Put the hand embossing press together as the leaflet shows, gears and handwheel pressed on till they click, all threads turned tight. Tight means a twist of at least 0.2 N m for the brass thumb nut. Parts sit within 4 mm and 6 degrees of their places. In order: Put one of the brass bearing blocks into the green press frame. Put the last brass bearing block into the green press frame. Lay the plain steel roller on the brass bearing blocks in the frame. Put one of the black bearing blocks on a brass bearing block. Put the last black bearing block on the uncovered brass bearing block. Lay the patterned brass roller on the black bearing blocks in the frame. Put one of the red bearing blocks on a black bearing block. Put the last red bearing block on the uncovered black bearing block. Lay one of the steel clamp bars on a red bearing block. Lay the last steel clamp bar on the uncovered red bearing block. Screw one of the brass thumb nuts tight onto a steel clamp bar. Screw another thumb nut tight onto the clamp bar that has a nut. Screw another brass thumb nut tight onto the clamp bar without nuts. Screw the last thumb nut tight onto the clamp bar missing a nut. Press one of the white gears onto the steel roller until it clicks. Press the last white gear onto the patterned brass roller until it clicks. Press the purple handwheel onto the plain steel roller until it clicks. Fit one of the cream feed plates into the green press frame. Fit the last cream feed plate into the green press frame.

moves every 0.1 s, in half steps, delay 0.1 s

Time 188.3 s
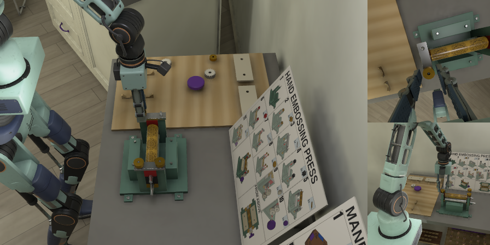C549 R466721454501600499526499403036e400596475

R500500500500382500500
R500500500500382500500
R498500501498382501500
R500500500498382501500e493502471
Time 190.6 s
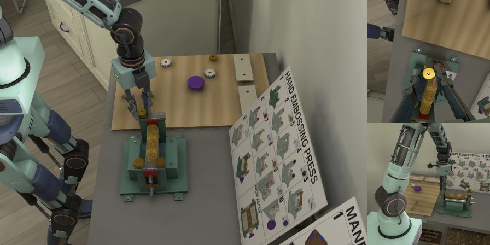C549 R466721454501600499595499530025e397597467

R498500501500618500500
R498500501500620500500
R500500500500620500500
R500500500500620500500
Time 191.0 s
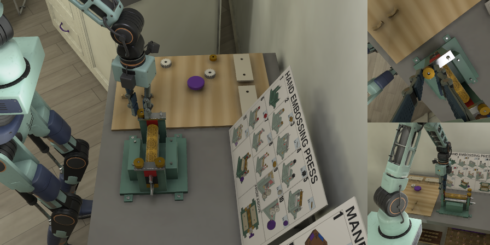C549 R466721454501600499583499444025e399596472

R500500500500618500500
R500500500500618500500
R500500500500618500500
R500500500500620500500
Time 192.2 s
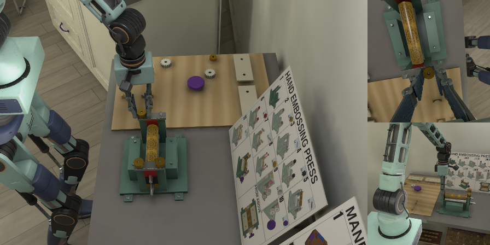C549 R466721454501600499401501513025e404597485

R500500500500618500500
R500500500500620500500
R500500500500620500500
R500500500500620500500
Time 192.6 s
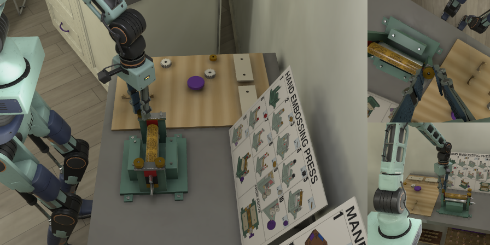C549 R466721454501600500448501586025e406598491

R500500500500612500511e507506520
R500500500500570500500
hold
hold
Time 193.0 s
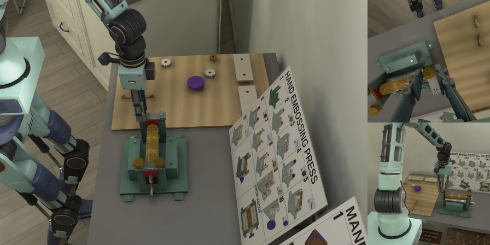C549 R466721454501600499511500599036e407598494

R500500500500492500500
R500500500500450500500
R500500500500406500500
R500500500498386501500
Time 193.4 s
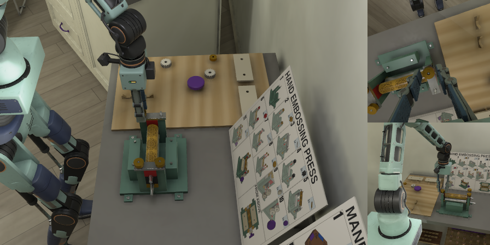C549 R466721454501600500485501599036e406598491

R500500500498382501500
R500500500500382500500
R499500498500380500500
R500500500500380500500
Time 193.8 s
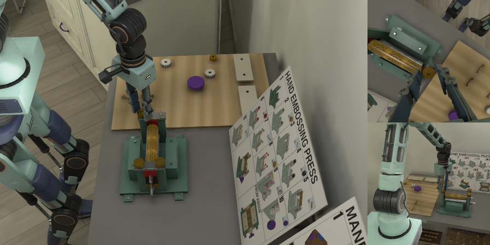C549 R466721454501600499414501551036e404597486

R501500502500380500500
R500500500500382500500
R499500498500382500500
R500500500500382500500
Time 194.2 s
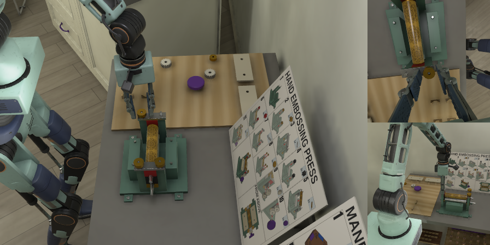C549 R466721454501600499407501464036e402596481

R500500500498382501500
R500500500498380501500
R500500500500380500500
R500500500500382500500
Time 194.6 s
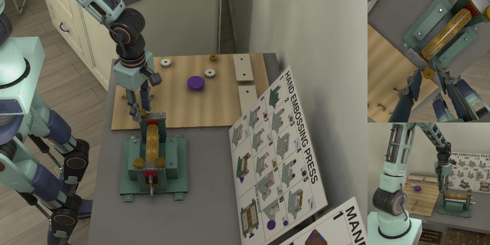C549 R466721454501600499470500405036e401596477

R498500501498382501500
R498500501498382501500
R500500500500380500500
R499500498500382500500
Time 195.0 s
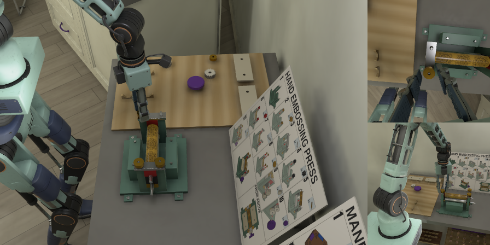C549 R466721454501600499556499417036e399596473

R500500500498382501500
R500500500498382501500
R502500499500384500500
R500500500500380500500
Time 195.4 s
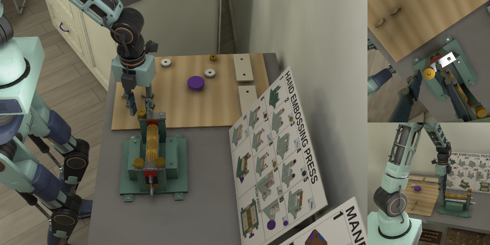C549 R466721454501600499600499492036e398597468

R500500500500382500500
R500500500500382500500
R500500500500390500477
R500500500500432500500
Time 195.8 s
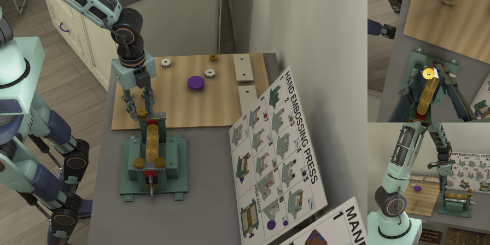C549 R466721454501600499569500572036e396598463

hold
hold
hold
R500500500500500500500
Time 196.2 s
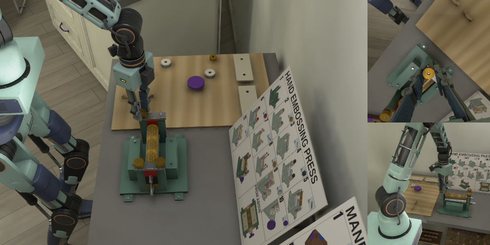C549 R466721454501600499553500585025e396598462

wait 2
R500500500500550500500
R500500500500600500500
R500500500500618500500
R500500500500620500500
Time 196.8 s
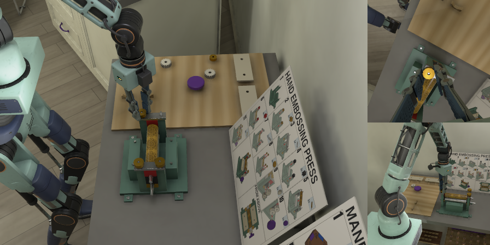C549 R466721454501600499586500551025e397597466

R500500500500618500500
R500500500500618500500
R500500500502618499500
R500502500502620499500
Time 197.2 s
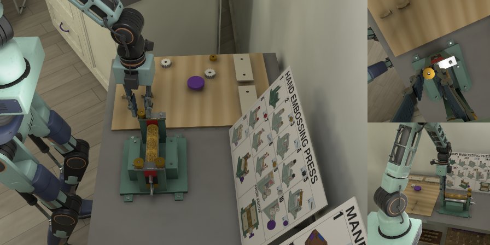C549 R466721454501600499594499465025e399596471

R500502500500620500500
R500502500500618500500
R500502500500616500500
R500500500500618500500
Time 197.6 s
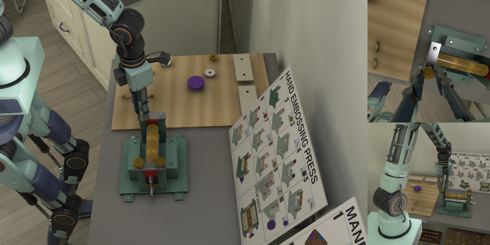C549 R466721454501600499530499405025e400596476

R500500500500618500500
R500502500500620500500
R500502500502620499500
R500502500502616499500
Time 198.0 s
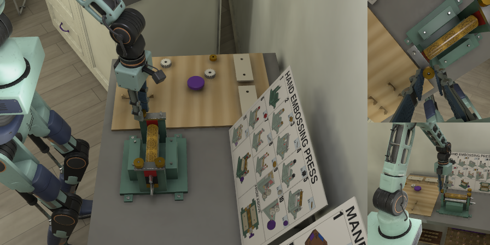C549 R466721454501600499444500417025e402596480

R500500500502618499500e505500512
R500500500500620500500
R500500500502620499500
R500500500502620499500
